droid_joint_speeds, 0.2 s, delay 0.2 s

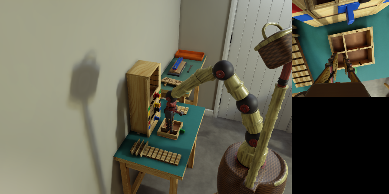R joints -5 25 9 104 0 42 -2, 590 52 71, -1 0 -100, 13 -99 0, 19. Torso joints 71. Base. Camera -131 1192 1268, 53 -64 -56, -78 -62 -3

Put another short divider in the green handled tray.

[-0.21, 0.08, -0.01, -0.12, 0.03, 0.05, 0.83, 0.86, 0.000, 0.000, 0.000, 0.00]
